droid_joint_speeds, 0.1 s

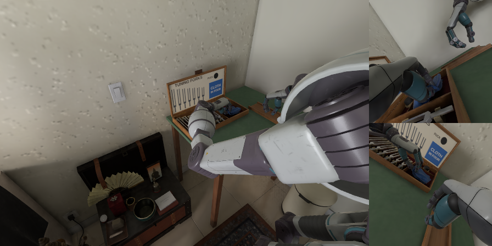R joints -1 55 5 128 34 -65 32, 508 -405 97, 0 0 -100, 100 -1 0, 21, tips 21 37 154, 30 78 155, 6 79 155. L joints 59 6 -50 63 102 -47 -78, 724 -252 47, 5 -59 -80, -7 80 -59, 0, tips 22 -51 152, 30 -72 153, 6 -66 153. Torso joints 509. Base. Camera 23 537 748, 67 -41 -61, -56 -83 -5

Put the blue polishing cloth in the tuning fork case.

[0.00, 0.00, 0.00, 0.00, 0.00, 0.00, 0.00, 0.83, 0.000, 0.000, 0.000, 0.000, 0.000, 0.000, 0.000, 0.000, 0.000, 0.00, 0.00, 0.00, 0.00, 0.00, 0.00, 0.00, 0.87, 0.000, 0.041, 0.010, 0.000, -0.022, 0.007, 0.000, -0.043, 0.000, 0.000, 0.000, 0.000, 0.00]
